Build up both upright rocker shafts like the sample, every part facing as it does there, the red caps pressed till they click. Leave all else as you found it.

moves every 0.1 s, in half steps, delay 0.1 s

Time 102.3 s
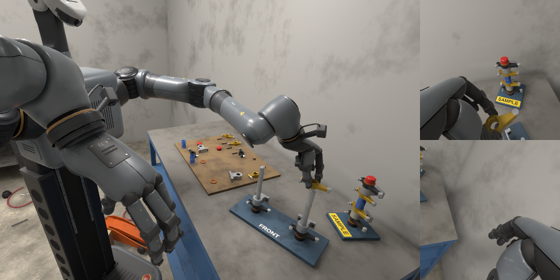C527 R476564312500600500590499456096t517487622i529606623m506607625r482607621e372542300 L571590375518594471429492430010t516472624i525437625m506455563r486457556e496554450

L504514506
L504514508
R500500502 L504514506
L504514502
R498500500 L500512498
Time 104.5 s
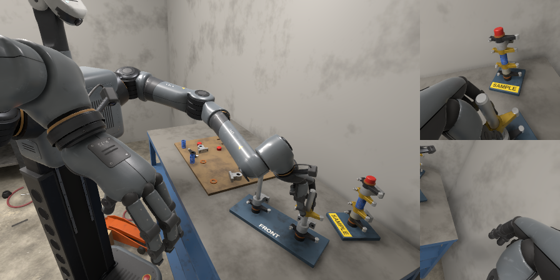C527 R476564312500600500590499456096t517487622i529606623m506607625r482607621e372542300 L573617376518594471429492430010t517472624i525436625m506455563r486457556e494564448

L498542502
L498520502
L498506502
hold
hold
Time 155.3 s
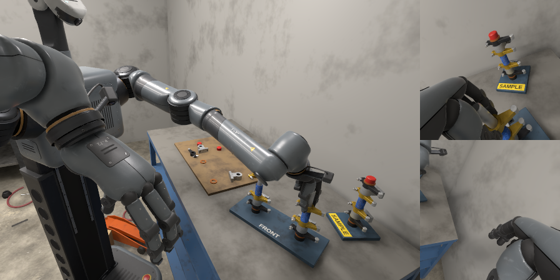C527 R476564312500600500590499456096t517487622i529606623m506607625r482607621e372542300 L573610375508599489429497429010t517472623i525436625m506455563r486457556e482559425

hold
Lt502489497i499510497
L500502500t501496499i500504499
L500504500t500501500i500499500
Lt500501500i500499500
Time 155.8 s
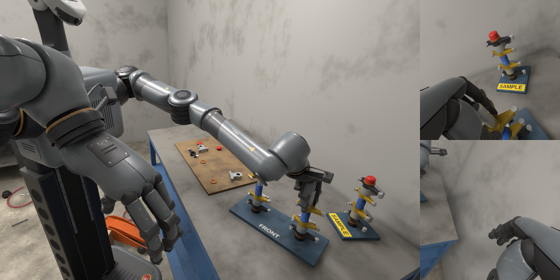C527 R476564312500600500590499456096t517487622i529606623m506607625r482607621e372542300 L573611376508599489429498429011t516473623i525435625m506455563r486457556e482559425

Lt500502500i500498500
Lt500502500i500498500
L500496500t501506500i501494500m500501502r500501502
L498476500t501506500m500501505r500501505e520478520
R500500502 L496458506m500500506r500501505
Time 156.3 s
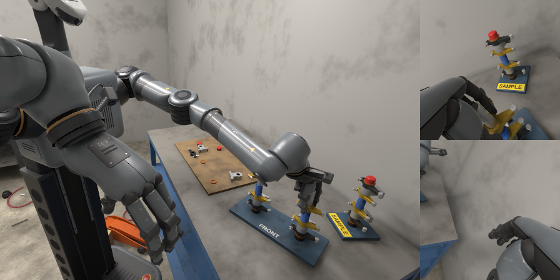C527 R476564312500600500590499456096t517487622i529606623m506607625r482607621e372542300 L573610375508599489429497430018t517477623i526430625m506455565r487458557e482559425

L490458522500498502500t500502500m500500506r500501505
L483468532i500499500m500500506r500501505e550476585
Re500496500 L479472536m500501505r500501505e540486585
L475474544500504500500
L469476563500512500500
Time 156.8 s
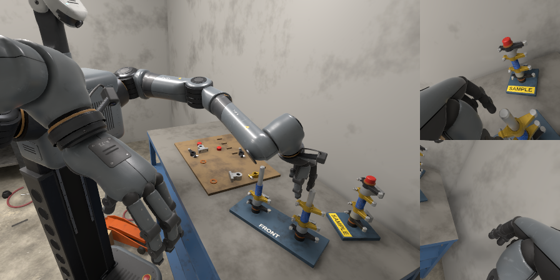C527 R476564312500600500590499456096t517487622i529606623m506607625r482607621e372543300 L569600382508599488429497429023t517481623i526427625m506456574r487460566e493552443

R496502500 L463484579500520502500
R500498502 L473484577500526502500
R500498502 L483494568500532502500
L491500564500536502500e492482598
L495504570500542500500
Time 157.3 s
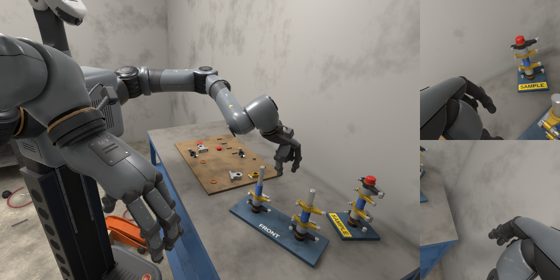C527 R476564312501600500590499456096t517487622i529606623m506607625r482607621e372542300 L562597401505599487415497447023t517481623i526427625m506456575r487460566e498548475

L494514590500556500500
L490528612498568500500
L490544624498572500500
R500498504 L490558622498570500500
L490570614500568500500
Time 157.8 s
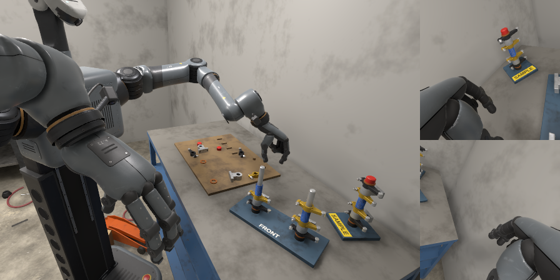C527 R476564312501600500590499456096t517487622i529606623m506607625r482607621e372542300 L560605428497599486400498502023t517481623i526427625m506456575r487460566e487544508

R500502496 L492576604500566500500
L494570590498558500500
L495560582498550500500
L497552570500542500500
L497544556500534500500
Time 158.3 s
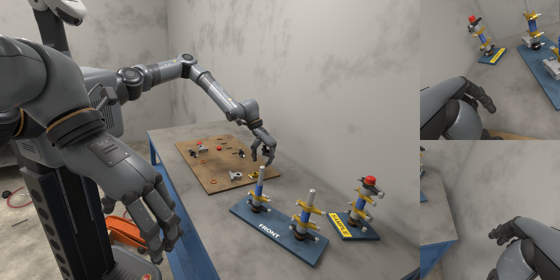C527 R476564312500600500590499456096t517487622i529606623m506607625r482607621e372542300 L557623454490599489415497553023t517481623i526427625m506456575r487460566e475542523

L497528534500524498500e502498498
L496512514e502496498
hold
hold
hold
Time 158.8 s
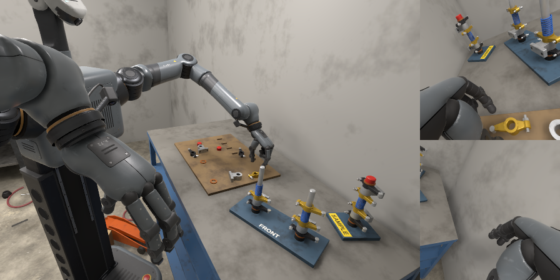C527 R476564312500600500590499456096t517487622i529606623m506607625r482607621e372542300 L557629460489599491424498565023t517481623i526427625m506456575r487460566e475543523

L496516490
L492534482
R502500500 L490542480
L492538484
L494534490
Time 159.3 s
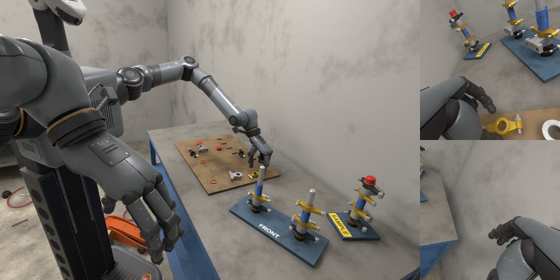C527 R476564312500600500590499456096t517487622i529606623m506607625r482607621e372542300 L555635457489599491424498565023t517481623i526427625m506456575r487460566e476545522

L498528498500498500500
L500516502
hold
hold
R498500500 L500498498
hold
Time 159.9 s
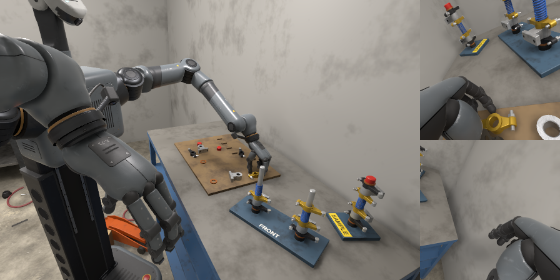C527 R476564312500600500590499456096t517487622i529606623m506607625r482607621e372542300 L555640456489599491423498564023t517481623i526427625m506456575r487460566e478548521

Lt500497500i500502500
Lt500495500i500504500
Li500504500
Lt500496500i500504500
Lt500496500i500504500
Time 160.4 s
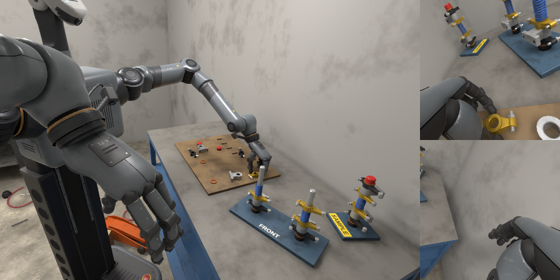C527 R476564312500600500590499456096t517487622i529606623m506607625r482607621e372542300 L555640456489599491423498564017t517477623i526430625m506456575r487460566e478548521

Li500504500
Lt500496500i500504500
Lt500501500i500501500
Lt500495499i499505499r500500499
Lt501489497i499511496m500500497r500500497
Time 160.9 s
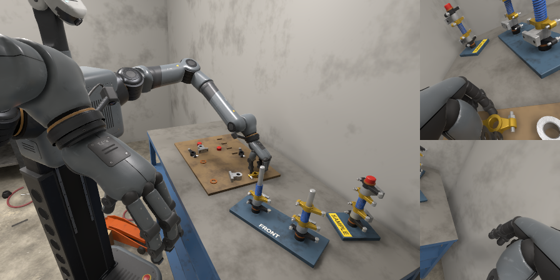C527 R476564312500600500590499456096t517487622i529606623m506607625r482607621e372542300 L555640456489599491423498564012t517474624i525434625m506456575r487460566e478547521

L500498500t502485496i499514495
L500486500m500500497r500500497
L500466498500502500500t503485496i499514496m500500497r500500497
L500440490500506500500m500500497r500500497
L500418478500512500500m500500497r500500497
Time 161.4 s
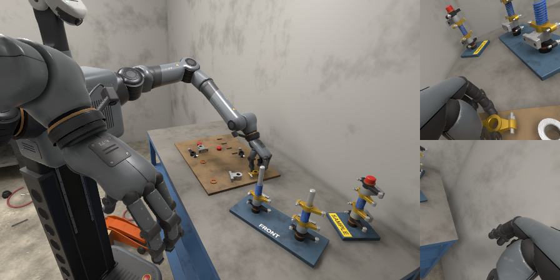C527 R476564312500600500590499456096t517487622i529606623m506607625r482607621e372542300 L555637456489599491423498564009t516472623i525436624m506456571r487460562e477546521

L499406456500522500500m500500497r500500497
L499406434500536500500
R500500498 L498410416500546500500i499514495m500500497r500499498e533492463
L498412404500552502500
L498416398500556500500
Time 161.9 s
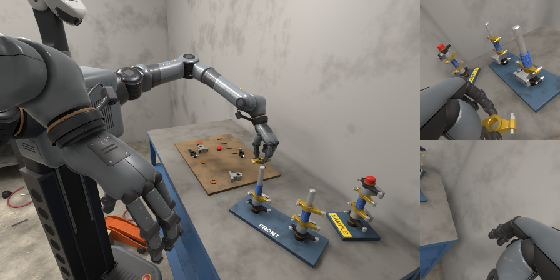C527 R476564312500600499590499456096t517487622i529606623m506607625r482607621e372542300 L555613443487599494443498582009t516472623i525436625m506456566r487459558e479542518

L496422394500558500500m500499498r500499499
L496428392500560500500
L496436388500562500500
L494452386500562500500e547506363
L494468388500560500500e533502347
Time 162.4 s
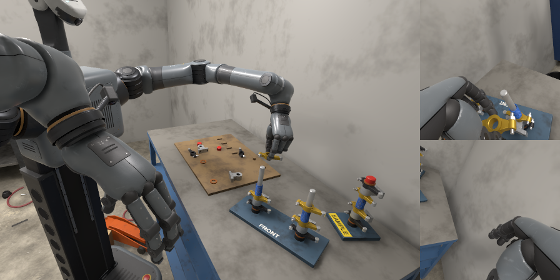C527 R476564312500600499590499456096t517487622i529606623m506607625r482607621e372542300 L554593414486599502495497600010t516472623i525436625m506455563r487458557e494545495

L494482410500548498500e517496364
L495494438500534498500
L498498476
R500496506 L500500498500504500500
hold
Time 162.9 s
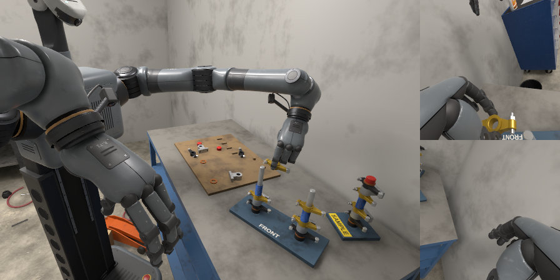C527 R476564311500600500590499456096t517487622i529606623m506607625r482607621e372542300 L552588394488599507533497594010t516472623i525436625m506455563r487458557e498545465

hold
L492500512500498500500
L482502522502498502500
R498500500 L477504532502496502500t505485496r500499500
L477504536502496502500
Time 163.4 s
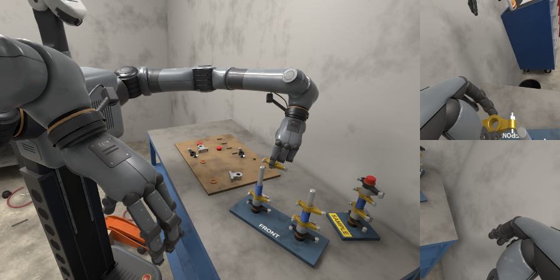C527 R476564312500600500590500456096t517487622i529606623m506607625r482607621e372542300 L551589397488599508532497595010t516472623i525436625m506455563r487458557e498545469

L479502534502498504500
L482504526502498504500
L490508510
L496512498
L500512494
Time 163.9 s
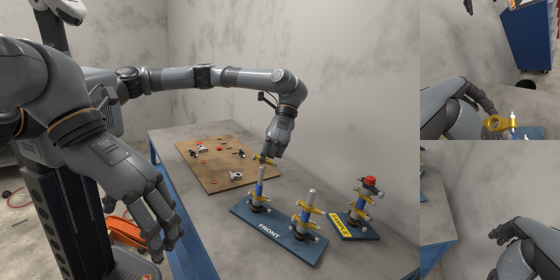C527 R476564312500600500590499456096t517487622i529606623m506607625r482607621e372542300 L546591404485599509530496595010t517472623i525436625m506455563r486457557e497545481

L500514494
L500514494
L498512496
L498512498
L500512502
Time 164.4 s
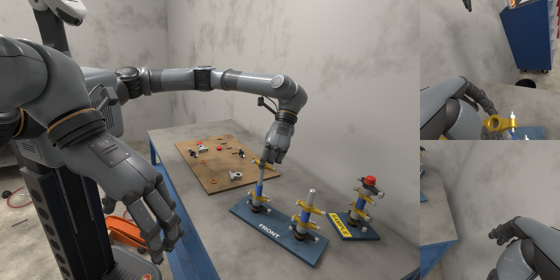C527 R476564312500600500590499456096t517487622i529606623m506607625r482607621e372542300 L546594403485598509530496595010t517472623i525436625m506455563r486457557e498547480

hold
L500502502
L500500504
hold
L500500502
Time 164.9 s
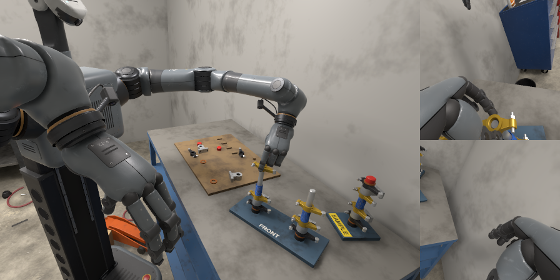C527 R476564312500600500590499456096t517487622i529606623m506607625r482607621e372542300 L546596403485598509530496595010t517472623i525435625m506455563r486457557e498548480

L500516502
L498534502
L500550502e502516502
Re500498500 L500558502e500518500
L498548502e500516500
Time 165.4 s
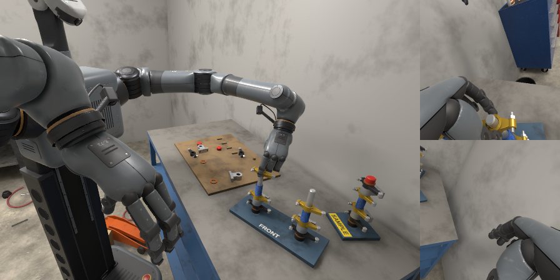C527 R476564312500600500590499456096t517487622i529606623m506607625r482607621e372542300 L546603403485598509530496595010t517471623i525435625m506455563r486457557e498550480

L498534502
L500516502
hold
hold
hold
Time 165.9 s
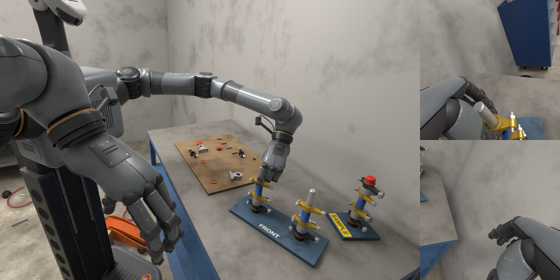C527 R476564312500600500590499456096t517487622i529606623m506607625r482607621e372542300 L546611403485598509530496595010t517471623i525435625m506455563r486457557e498553479

L500500502t502490497i499512496
L500502502t501496499i500504499
Lt500501500i500499500
Lt500501500i500499500
Lt500502500i500499500
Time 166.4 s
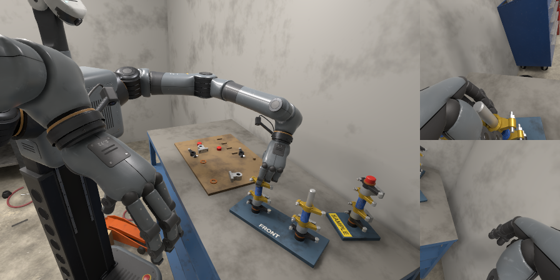C527 R476564312500600500590499456096t517487622i529606623m506607625r482607621e372542300 L546611403485598509530496595012t517472623i525433625m506455563r486457557e498553479

L498496500t500503500i500498500
L498474500t500506500i500495500m500500502r500501501
L500446500t501508501i501492500m500501506r500501505
L500422498t500507501i500494500m500502507r500503507
L498410502t500504500m500501507r500502507e498462504
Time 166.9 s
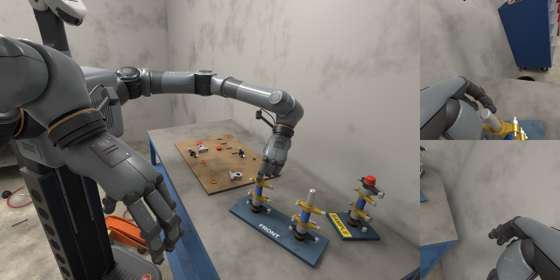C527 R476564312500600500590499456096t517487622i529606623m506607625r482607621e372542300 L546603403485599509530496595022t517480624i526426625m506456567r487458560e498551480

L492426514500502500500m500500505r500501505e496466516
L485456532500504502500m500499504e493478532
L473494564502506504500e485492560
L462520593502510504500e478496582
L454536609502512506500
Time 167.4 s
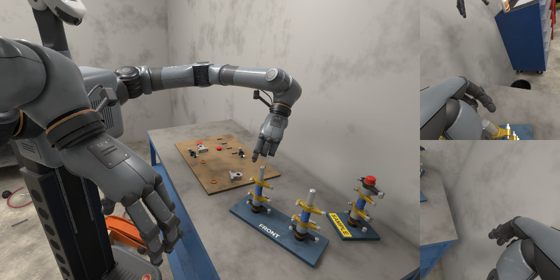C527 R476564312500600500590499456096t517487622i529606623m506607625r482607621e372542300 L541592413485598511533495594025t517482623i526425625m506456574r487460566e496545488

L452540615502512506500
L450542615504514506500
L448544613504514506500
L448544613504514506500
L450544615504514506500
